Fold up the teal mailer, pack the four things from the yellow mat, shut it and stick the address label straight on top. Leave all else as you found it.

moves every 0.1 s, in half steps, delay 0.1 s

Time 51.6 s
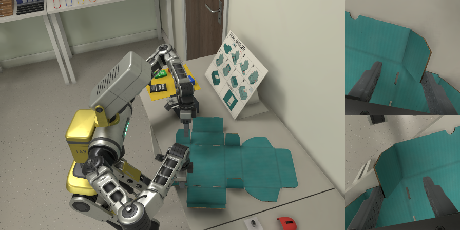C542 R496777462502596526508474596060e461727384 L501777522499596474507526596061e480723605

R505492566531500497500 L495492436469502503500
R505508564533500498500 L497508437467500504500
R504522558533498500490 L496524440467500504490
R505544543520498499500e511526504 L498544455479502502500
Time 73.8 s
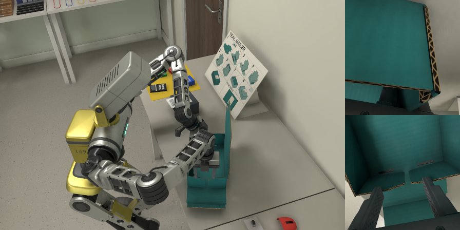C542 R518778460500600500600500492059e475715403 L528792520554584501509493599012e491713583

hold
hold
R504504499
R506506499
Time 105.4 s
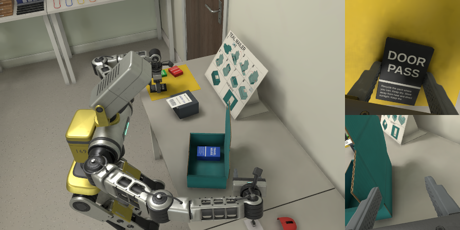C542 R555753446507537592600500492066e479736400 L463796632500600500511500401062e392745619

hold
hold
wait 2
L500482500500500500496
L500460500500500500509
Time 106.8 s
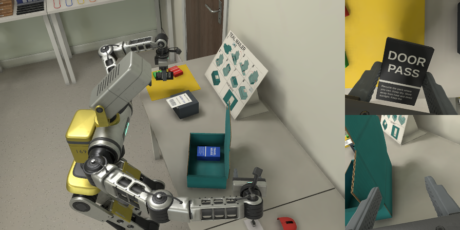C542 R555753446507537592600500492066e479736400 L479770622500600500495500400060e411731626

L581502431500536500500e602530520
L572502423500538500500
L563500416500538500500
L558500411498536500500
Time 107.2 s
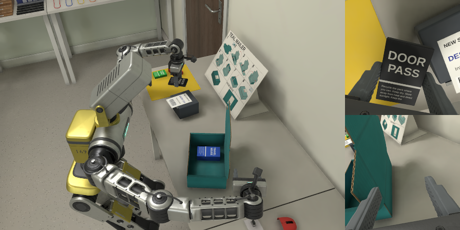C542 R555753446507537592600500492066e479736400 L496771606499600501467501406060e434739628

L555502408498536500500
L553502408500536498500e603530477
L547500405500536498500e599522466
L541498402500538500500e594508462
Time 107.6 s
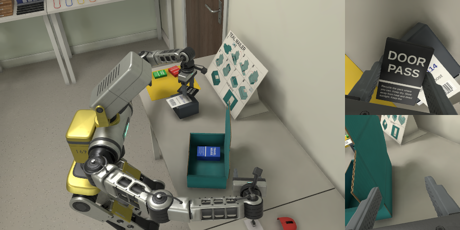C542 R555753446507537592600500492066e479736400 L508771585500600501442501418060e457746623

L534500400498538500500e582490459
L526500397498536500500e572478460
Re498498500 L522500396498536500500e567470455
L518502396500538500500e563464450
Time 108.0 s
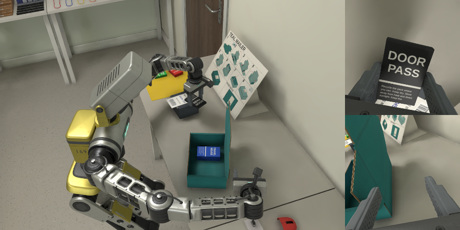C542 R555753446507537592600500492066e479736400 L515771563500600500422500438060e474742613

L514502395500536500500e561456444
L514500395498536500500e557462439
L510500394498536500500e556476433
L508502394498536500500
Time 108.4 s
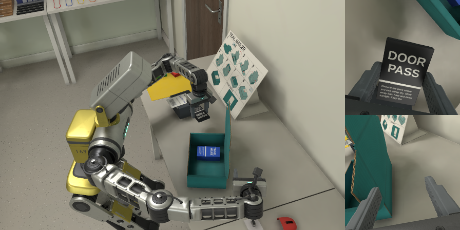C542 R555753446507537592600500492066e479736400 L518771543500600501409500459060e484735604

L506504394500538500500
L506502394500538500500
L506502394498536500500
L506502395498534500500
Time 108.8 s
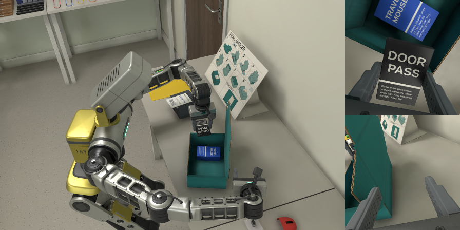C542 R555753446507537592600500492066e479736400 L519771516500600501401500490060e498733580

L504504395498528498500
L504504393500518498500
L506502394500508500500
L507502402
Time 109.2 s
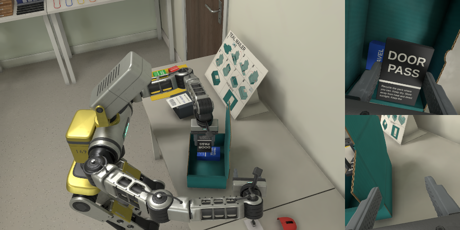C542 R555753446507537592600500492066e479736400 L520772493500600501400500508060e503732558

L504502440
L501500480
hold
hold
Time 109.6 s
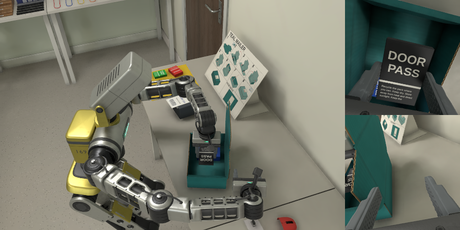C542 R555753446507537592600500492066e479736400 L521773482500600501400500508060e503731550

hold
hold
L500540500
L500582500
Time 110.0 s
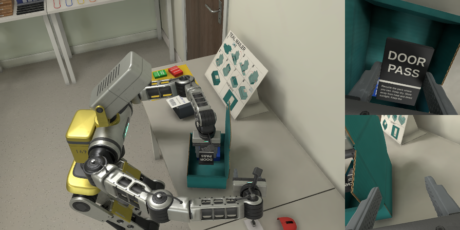C542 R555753446507537592600500492066e479736400 L521776482500600500400500508060e503733551

L500600500500502500500
L500592498
L498564498
L498532500
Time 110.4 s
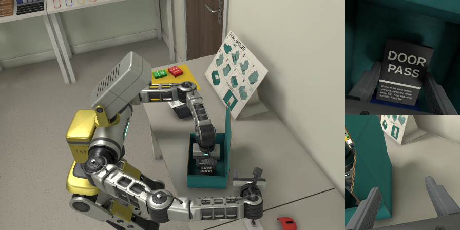C542 R555753446507537592600500492066e479736400 L521795482500600500400500509060e504743552

L500512500
L502504500500500500514
hold
hold
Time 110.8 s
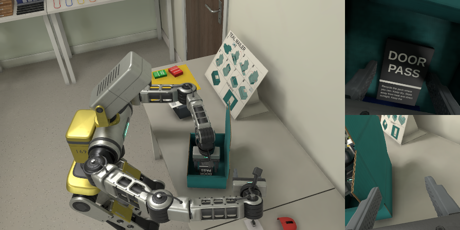C542 R555753446507537592600500492066e479736400 L521796482500600500400500509074e504743552

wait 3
L500452500
L500408502
L498392512
L496404532
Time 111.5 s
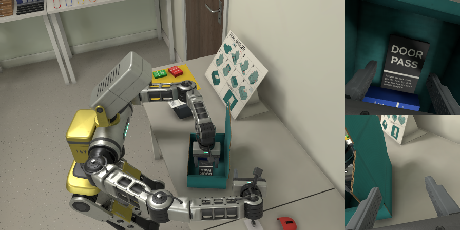C542 R555753446507537592600500492066e479736400 L521783482500600500400500509074e503736552

L497434564500496500500
L496464591500490500497e489472589
L496486605500478502500
L493496608500470502500
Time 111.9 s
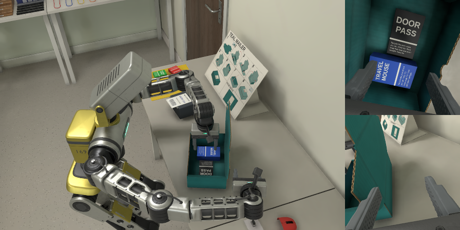C542 R555753446507537592600500492066e479736400 L520771498501600500400501503071e501730569

L493502608500466500497
L495502609502466500500
L495502609502466502497
L494502606500466502500
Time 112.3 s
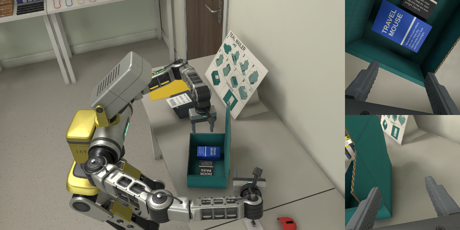C542 R555753446507537592600500492066e479736400 L519771522501600500402501478065e493732591

L492500606500466500497
L489500608502468500500
L487502607502468500500
L484502607500466500500
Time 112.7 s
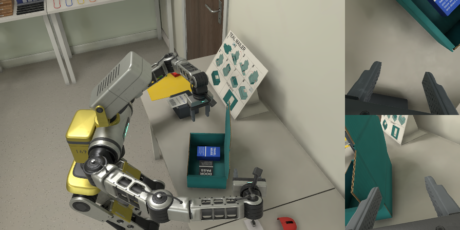C542 R555753446507537592600500492066e479736400 L517771546500600500411500454062e480735608

L480500606500466500500e425506560
L478500606502466500500e422504553
L478500606502466500500
L478502606500466502500
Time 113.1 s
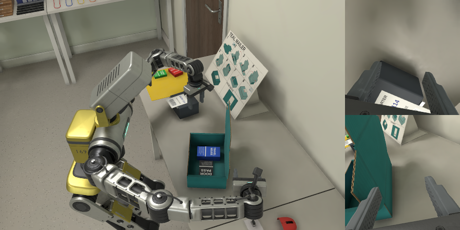C542 R555753446507537592600500492066e479736400 L513771569501600500426501432062e463737620

L472502605500466502500
L468502604502468500500
L462504601502468500500
L459506598500466500500
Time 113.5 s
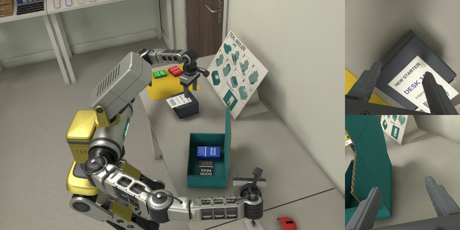C542 R555753446507537592600500492066e479736400 L506772592500600500446500416062e445741627

L455504598500466500500
L453504597502466500500
L453506597502466500500
L453506597502466500500
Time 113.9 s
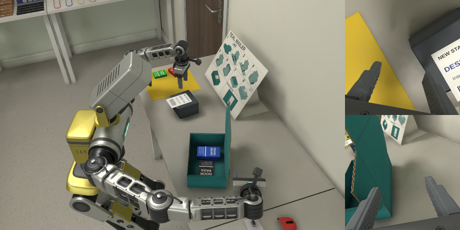C542 R555753446507537592600500492066e479736400 L496773614500600500470500405062e428744629

L453506595500468500500
Re502500500 L453506595500466500500e446490495
Re502500500 L453506597500466500500e448472493
L451506597502466500500e455462490
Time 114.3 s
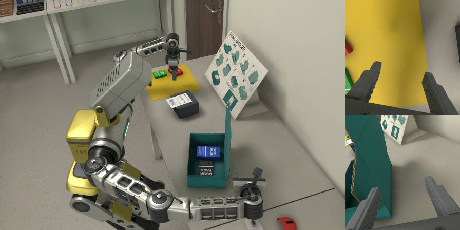C542 R555753446507537592600500492066e479736400 L486774635500600499495499400062e416741628

L453506597502466500500e465462490
L453504595502468500500
L453504595502468500500
L456506590500468500500
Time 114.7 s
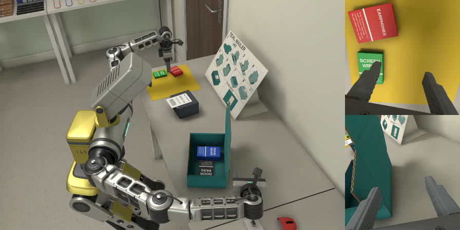C542 R555753446507537592600500492066e479737400 L476775654500600500517500402062e412736626

L472506556500480500500
hold
hold
hold
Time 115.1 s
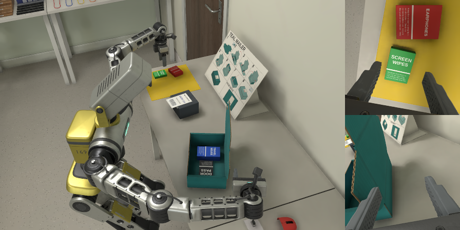C542 R555753446507537592600500492066e479737400 L470776666500600500532500405062e412735626

L500500500
hold
L490518496500500500505
L471550491
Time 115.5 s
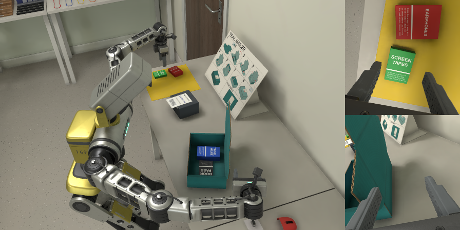C542 R555753446507537592600500492066e479737400 L469778666500600500532500405067e411735626

L463574490500500500497e455510488
L473584493e471512493
L489572496500502500497e485508495
L496542497e496508499
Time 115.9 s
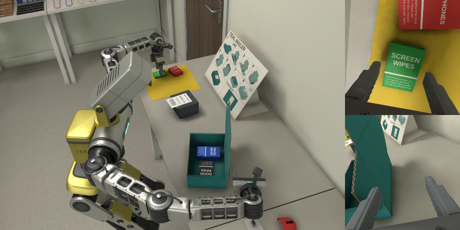C542 R555753446507537592600500492066e479736400 L464794664500600500531500405061e404737624

L500516500
hold
L500502500
L500500500500500500497
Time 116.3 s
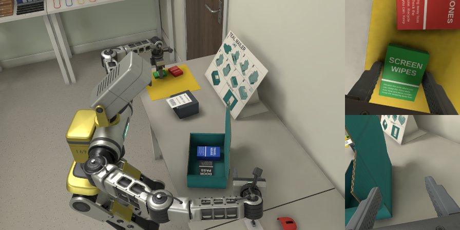C542 R555753446507537592600500492066e479736400 L464796664500600500531500405061e404738624

hold
L500500500500500500497
L500500500
L500500500500500500497
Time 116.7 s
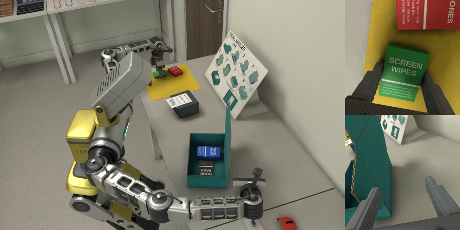C542 R555753446507537592600500492066e479736400 L464796664500600500531500405055e404738624

hold
hold
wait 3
L500482500
L500460500
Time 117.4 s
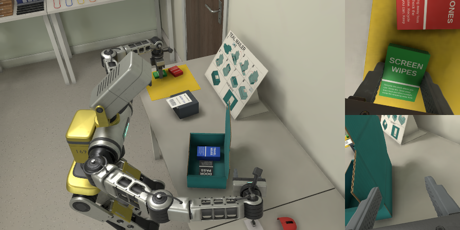C542 R555753446507537592600500492066e479736400 L464795664500600500531500405053e404738624

L500430500
L503408496
L512406478
L526420454500502500500e508474499
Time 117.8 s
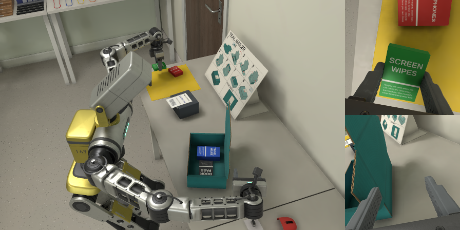C542 R555753446507537592600500492066e479736400 L464779664500600500531500405053e404735624

L542452432500512500500e509466497
L551482416500524500500e512476500
L555496408498532500500
L555500406498536500500
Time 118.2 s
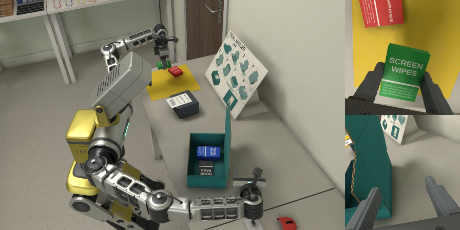C542 R555753446507537592600500492066e479736400 L473770648500600501519501402053e406730624

L555502408500538500500
L557502408500538500500
L557500408498536500500
L555500408498536500500
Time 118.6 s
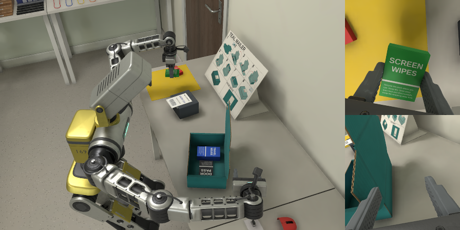C542 R555753446507537592600500492066e479736400 L487771625500600501488501401053e417732627

L555500408500538500500
L555502408500538500500
L555502408498536500500
L555500408498536500500
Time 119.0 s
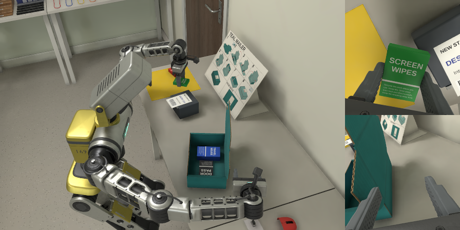C542 R555753446507537592600500492066e479736400 L499771604500600500460500408053e435738628

L551500407500536500500e604540486
L545500404500536500500e599530477
L536500401500536500500e592520471
L530502398500536500500e587508464
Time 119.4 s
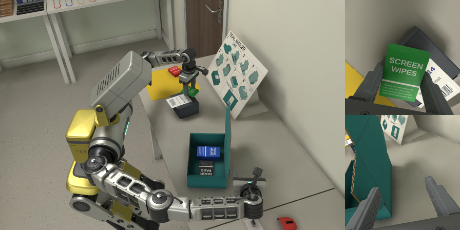C542 R555753446507537592600500492066e479736400 L509771583500600501436500423053e457745623

L528500395498538500500e582494461
L526500395498538500500e576480458
Re500500500 L524500397500536500500e571472453
L522500396500536500500e566462448
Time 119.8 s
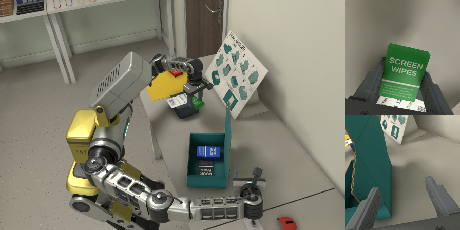C542 R555753446507537592600500492066e479736400 L515771560500600501417500444053e474742614

L518502396498536500500e561456444
L516502395498536500500e557464441
L512502395498536500500e559478431
L508502394498536500500
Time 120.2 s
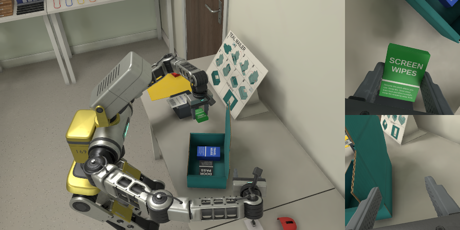C542 R555753446507537592600500492066e479736400 L518771537500600500405500469053e488734600

L506502394500538500500e551482419
L506502394500538500500e543474416
L506502394498536500500e537482413
L506502394498534500500e532490410
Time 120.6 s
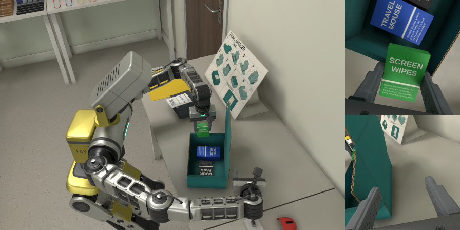C542 R555753446507537592600500492066e479736400 L519772516500600501400500493053e496731586

L506502394498524498500
L504502393498512498500
L504502393500504500500
L505502401
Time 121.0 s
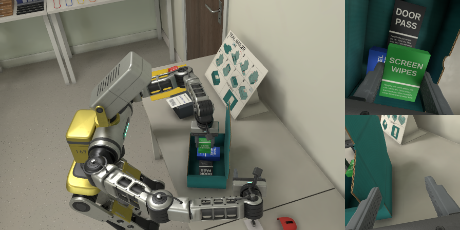C542 R555753446507537592600500492066e479736400 L521772490500600500400500509053e502729559

L504502440
L501500482
hold
hold
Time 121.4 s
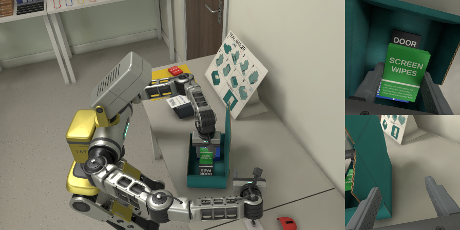C542 R555753446507537592600500492066e479736400 L521773482500600500400500509053e502729551

L502500500
hold
L500520500
L500554502
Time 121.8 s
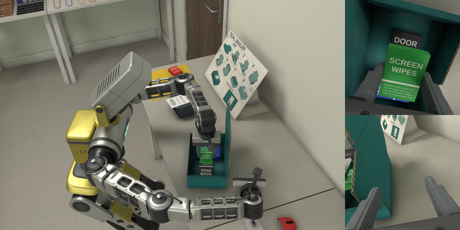C542 R555753446507537592600500492066e479736400 L521774482500600500400500509053e503730551

L501576504
L501582506
L499568504
L500542502
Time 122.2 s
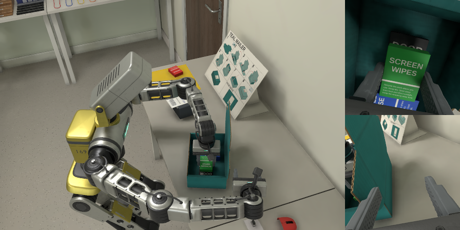C542 R555753446507537592600500492066e479736400 L521790483500600500400500509053e504738553

L500520500
hold
L500502500500500500514
hold
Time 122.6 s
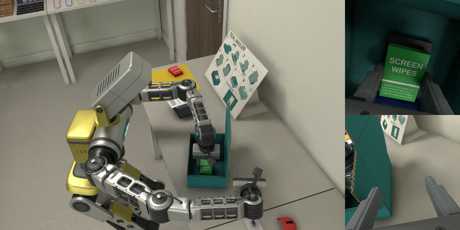C542 R555753446507537592600500492066e479736400 L521793483500600500400500508067e504739553

hold
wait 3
L500454500
L499408504
L498398522
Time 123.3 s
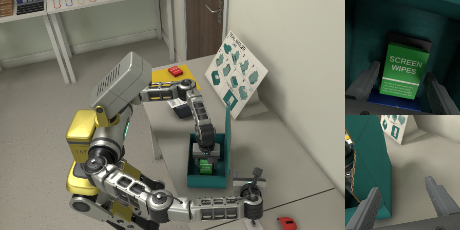C542 R555753446507537592600500492066e479736400 L521786483500600500400500508067e503734553

L498416548
L497448577500498500500
L495476597500496500505
L494494606500492500500
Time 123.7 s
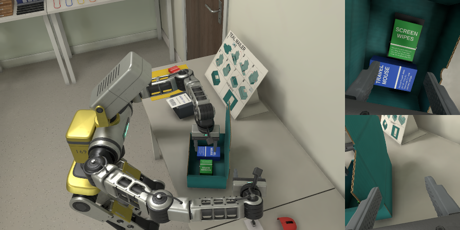C542 R555753446507537592600500492066e479737400 L521771496501600500400501507067e501729567

L494500606500490500500
L494502606502488502500
L493502608502488502500
L493500608500488500500
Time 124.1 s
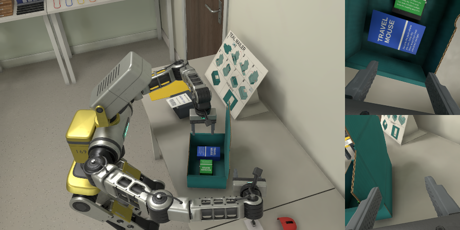C542 R555753446507537592600500492066e479737400 L519771519500600500400500499072e494731589

L494500606500488500500
L492502606502488500500e442508579
L489502608502488502500e436508574
L485500607500488502500e431510569
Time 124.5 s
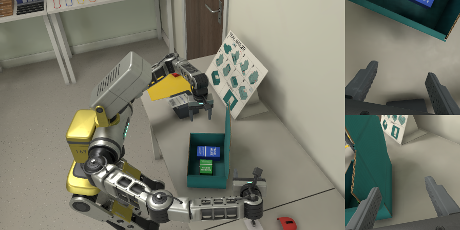C542 R555753446507537592600500492066e479736400 L518771543501600500400501490072e481734607

L484500605500488500500e428512563
L480500604502488500500e425512556
L478502606502488500500
L478502606500490500500
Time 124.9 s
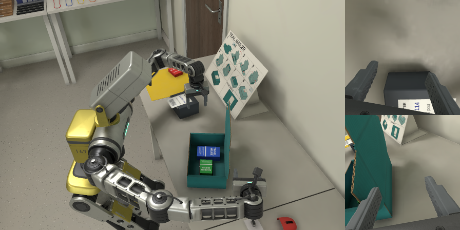C542 R555753446507537592600500492066e479737400 L513771567500600500402500481072e465737619

L478502606500490500500
L478502606502488500500
L478504604502488500500
L476506603500488500500
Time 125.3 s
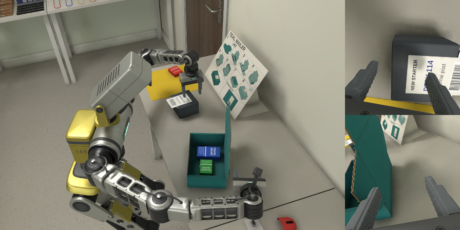C542 R555753446507537592600500492066e479736400 L509772590501600500404500473072e448740626

L476506605500488500500
L476506603502488500500
L476506603502488500500
L476506603500488500500
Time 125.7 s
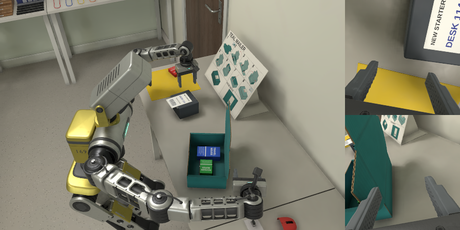C542 R555753446507537592600500492066e479736400 L503773613500600500407500464072e435742628

L474506605500488500500
L476506605502488500500
Re500498500 L476506603502488500500e486508500
L476506603502488500500
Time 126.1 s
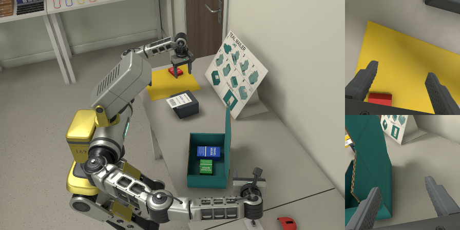C542 R555753446507537592600500492066e479736400 L498774636500600500410500456072e429743629

L476506603500488500500
L476506603502488500500
L477506598502490500500
L488504559502494500500
